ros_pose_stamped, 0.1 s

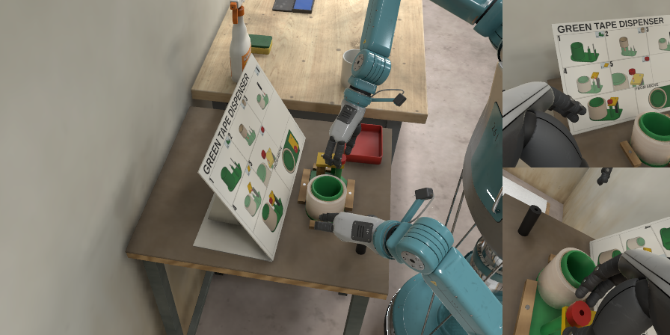R 455 -95 109, -1 -1 -100, 67 74 -1, 36, tips 15 21 124, 24 73 126, 6 72 125. L 475 164 177, -12 -61 -78, -98 20 0, 96, tips 15 12 123, 21 -106 124, 4 -106 125. Base. Camera 653 776 989, 2 -69 -72, -100 0 -3
right_pose: {position: {x: 0.4547, y: -0.0950, z: 0.1093}, orientation: {x: -0.358, y: -0.934, z: 0.006, w: 0.002}}
right_gripper: {position: 0.0364}
right_thumb: {thumb_x: 0.0150, thumb_y: 0.0210, thumb_z: 0.1241}
right_index: {index_x: 0.0243, index_y: 0.0726, index_z: 0.1259}
right_middle: {middle_x: 0.0058, middle_y: 0.0724, middle_z: 0.1247}
left_pose: {position: {x: 0.4745, y: 0.1637, z: 0.1771}, orientation: {x: 0.597, y: -0.731, z: 0.209, w: 0.254}}
left_gripper: {position: 0.0960}
left_thumb: {thumb_x: 0.0154, thumb_y: 0.0118, thumb_z: 0.1231}
left_index: {index_x: 0.0210, index_y: -0.1056, index_z: 0.1242}
left_middle: {middle_x: 0.0041, middle_y: -0.1062, middle_z: 0.1253}
base: {forward: 0.0000, left: 0.0000, turn_left: 0.000}

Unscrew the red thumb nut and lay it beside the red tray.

right_pose: {position: {x: 0.4579, y: -0.0950, z: 0.1103}, orientation: {x: -0.507, y: -0.862, z: 0.003, w: -0.001}}
right_gripper: {position: 0.0369}
right_thumb: {thumb_x: 0.0151, thumb_y: 0.0212, thumb_z: 0.1241}
right_middle: {middle_x: 0.0058, middle_y: 0.0725, middle_z: 0.1247}
left_pose: {position: {x: 0.4744, y: 0.1633, z: 0.1770}, orientation: {x: 0.597, y: -0.731, z: 0.208, w: 0.254}}
left_thumb: {thumb_x: 0.0155, thumb_y: 0.0120, thumb_z: 0.1230}
left_index: {index_x: 0.0208, index_y: -0.1052, index_z: 0.1243}
left_middle: {middle_x: 0.0040, middle_y: -0.1064, middle_z: 0.1253}
base: {forward: 0.0000, left: -0.0001, turn_left: 0.000}
